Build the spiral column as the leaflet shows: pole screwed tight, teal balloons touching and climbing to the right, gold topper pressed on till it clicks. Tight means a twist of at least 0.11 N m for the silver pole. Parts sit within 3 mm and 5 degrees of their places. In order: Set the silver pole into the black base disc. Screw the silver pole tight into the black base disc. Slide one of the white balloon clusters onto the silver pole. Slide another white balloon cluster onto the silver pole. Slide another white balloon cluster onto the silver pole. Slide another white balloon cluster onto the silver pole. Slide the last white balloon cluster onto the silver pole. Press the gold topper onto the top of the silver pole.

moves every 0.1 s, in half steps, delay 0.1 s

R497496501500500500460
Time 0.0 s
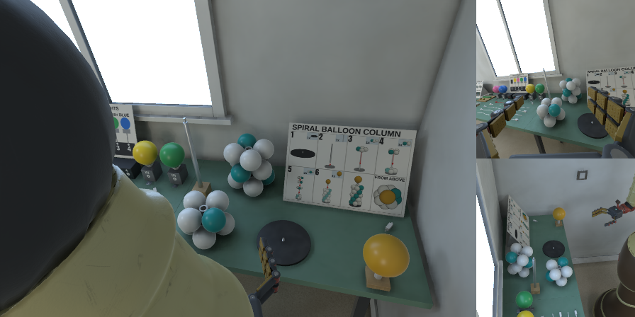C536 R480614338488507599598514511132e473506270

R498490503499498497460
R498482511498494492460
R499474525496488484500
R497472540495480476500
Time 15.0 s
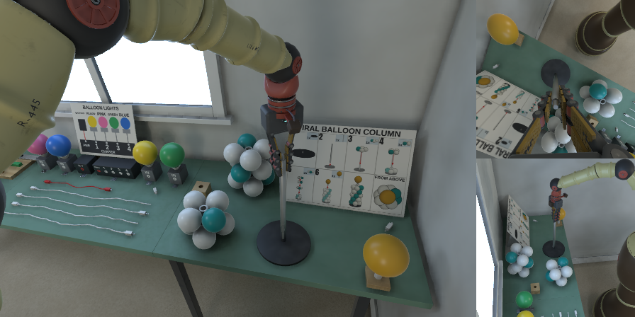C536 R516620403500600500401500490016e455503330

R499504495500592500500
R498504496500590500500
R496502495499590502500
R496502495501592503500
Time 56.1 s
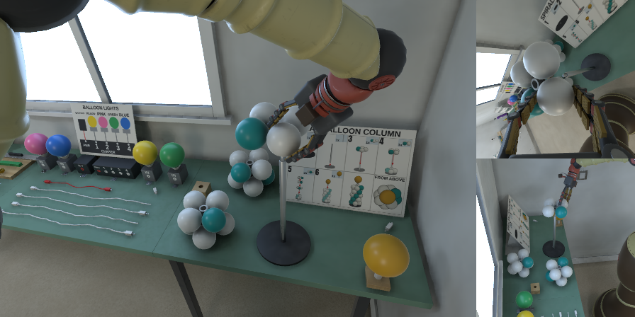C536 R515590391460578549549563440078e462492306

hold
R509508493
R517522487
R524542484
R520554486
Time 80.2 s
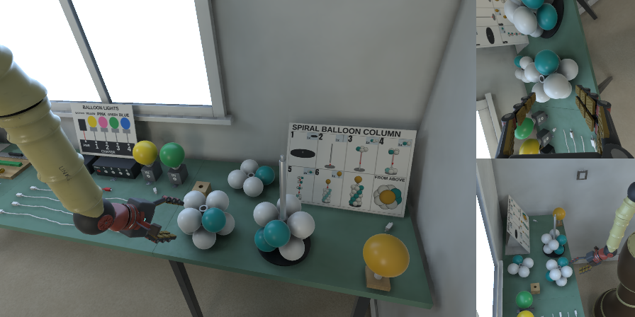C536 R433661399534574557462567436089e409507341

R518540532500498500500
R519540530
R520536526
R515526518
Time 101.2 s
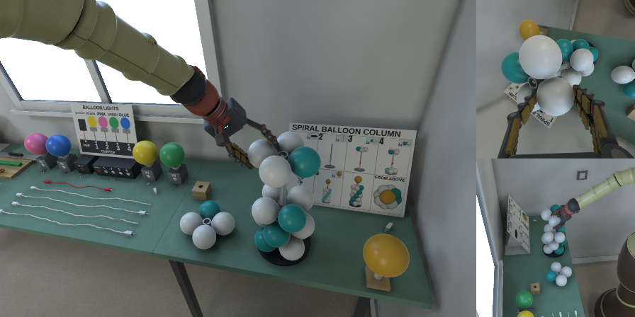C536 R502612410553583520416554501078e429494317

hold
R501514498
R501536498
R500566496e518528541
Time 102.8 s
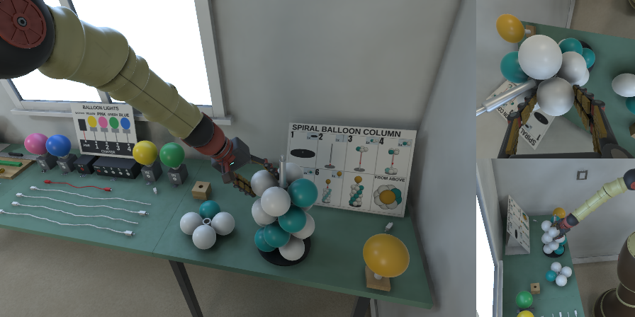C536 R502639409553583520416554501078e435506328

R499498497499500502514
R499498497499500502511
hold
hold
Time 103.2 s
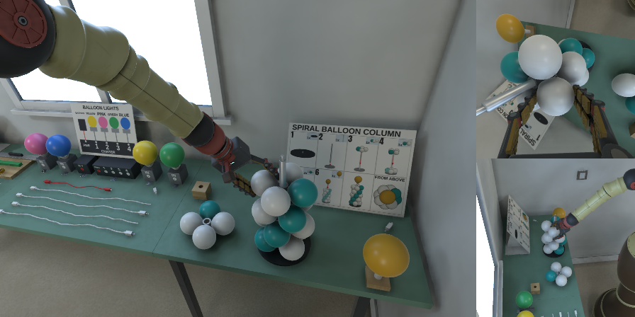C536 R502639410552583519415553501079e435506329

hold
hold
R494488494
R485472491
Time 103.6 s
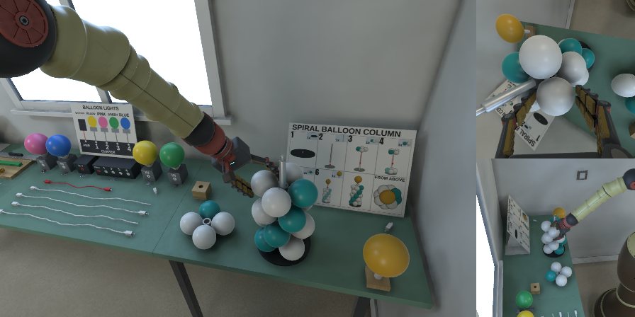C536 R502639410552583519415553501089e435506329

R470448491500496500500
R455426497500492500500
R445414507498484499500
R438410521497474498500
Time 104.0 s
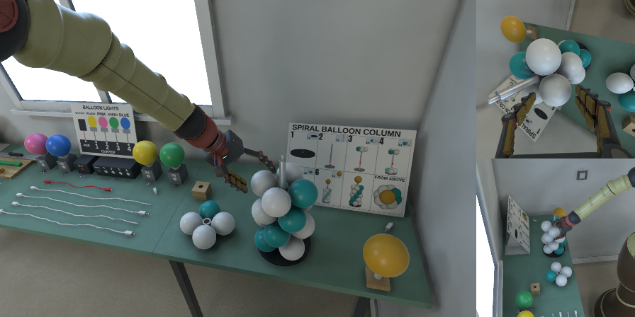C536 R495628409552583521416553497089e429498321

R441416532494466499500
R449426539496462500500
R456444534496462500500
R461464526496462500500
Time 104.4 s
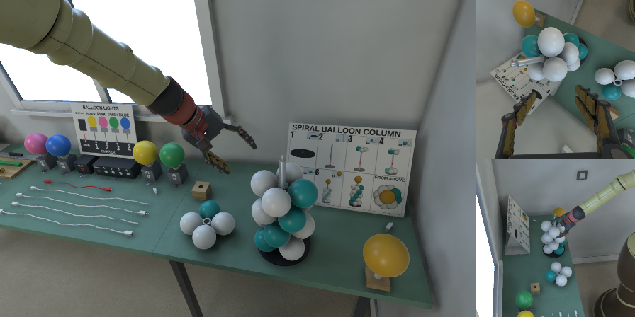C536 R483613415547583530419554476089e424490315

R465484512494460499500
R470504499494460499500
R475522487494460499500
R481540477495462501500
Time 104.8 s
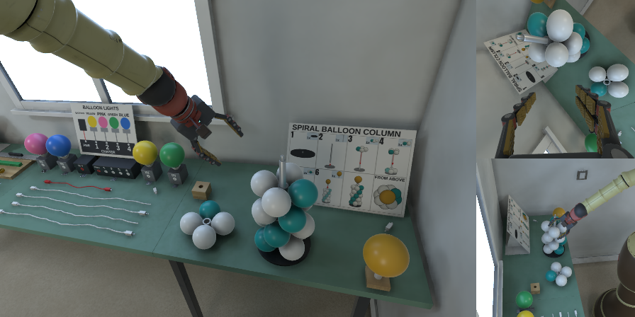C536 R477611418539584538430554453089e423488313

R484556467495462501500
R489566461496462500500
R486570457495460497500
R480574455497460498500
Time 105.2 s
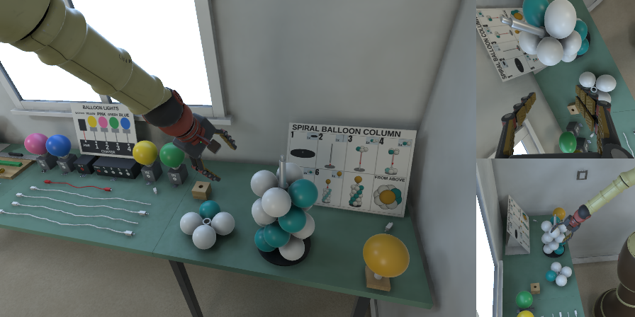C536 R474623412528585544445552434089e427488315

R475574457497462498500
R471576455498462496500
R466576456500462496500
R460576453503462495500
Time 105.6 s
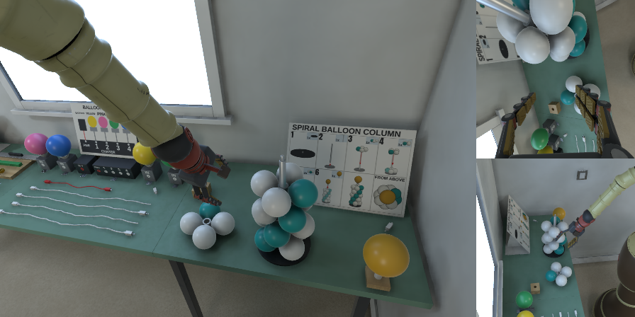C536 R469639404517586548467551421089e432492319

R458574457503462495500
R456572460503460495500
R457572463503460495500
R458574465503462495500
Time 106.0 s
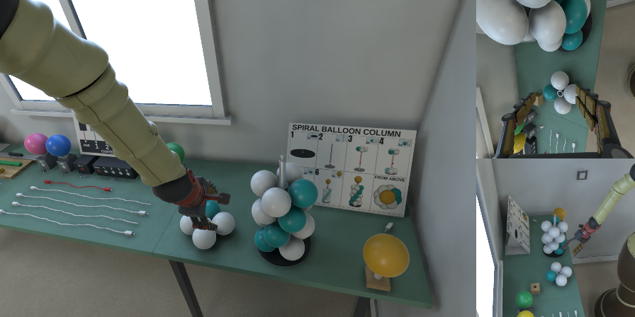C536 R460654396506584553491554416089e437501323

R460572474503464495500
R465568484505464496500
R475556492505470496500
R486540501502478497500
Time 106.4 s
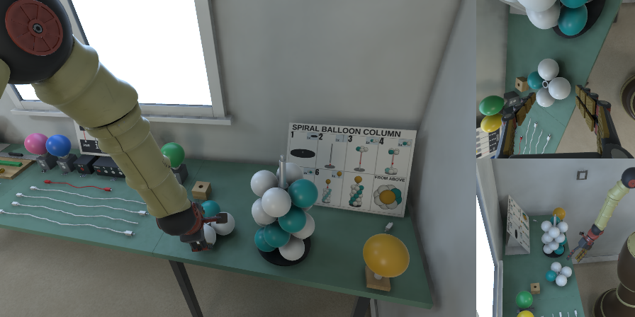C536 R453669392495583556515556418089e443512330

R494522506501488498500
R496508502500494500500
hold
hold
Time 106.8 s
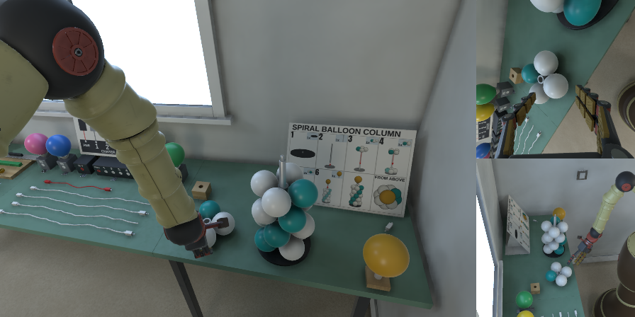C536 R451674393492583556522556420089e444515332

hold
hold
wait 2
R501496498
hold
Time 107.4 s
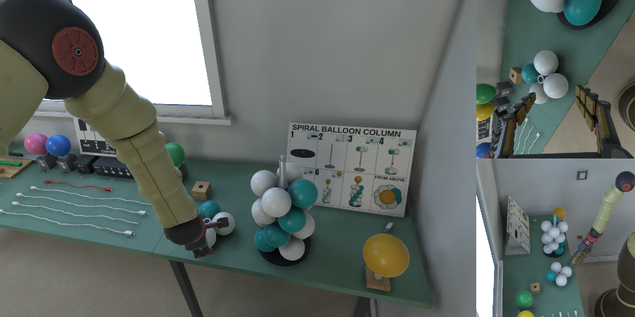C536 R451674393492583556522556420089e444515332

R501496498
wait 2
R497510505
R495524513
R491540523
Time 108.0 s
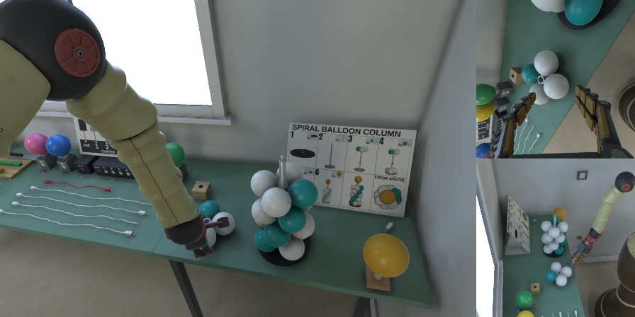C536 R451676394492583555522556420089e444517334

R493544531
R494546529
R495542525
R496532519
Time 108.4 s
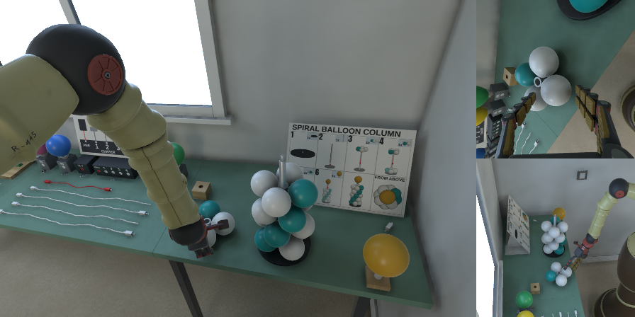C536 R450686401492583555522556420089e445526341

R498522515
R497516512
R498516511
hold
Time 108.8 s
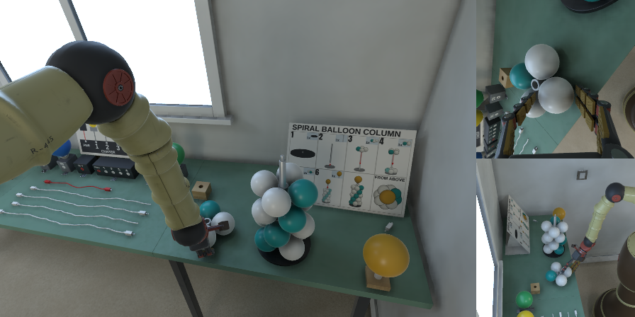C536 R449691404492583556522556420089e445531345

hold
hold
hold
hold
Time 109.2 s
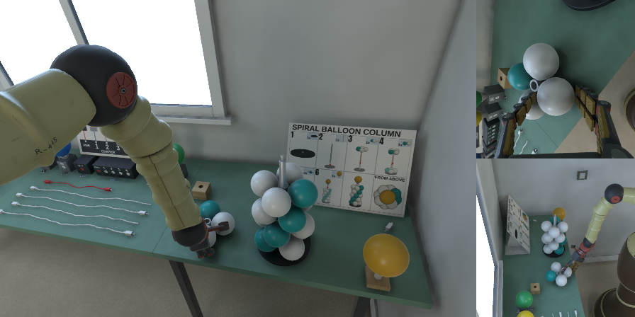C536 R449691404492583556522556420089e445531345

hold
R499498497500500500483
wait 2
R501496498
hold
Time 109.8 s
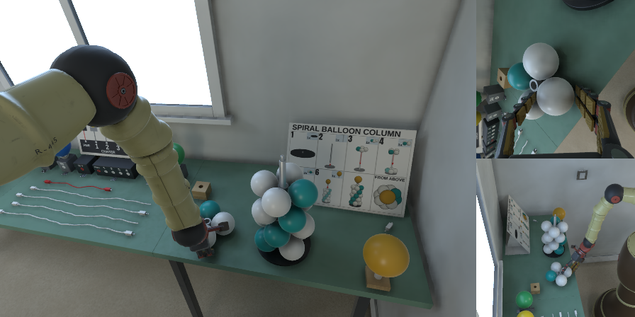C536 R449691404492583556522556420088e445532345

hold
hold
hold
R499496497500500500492
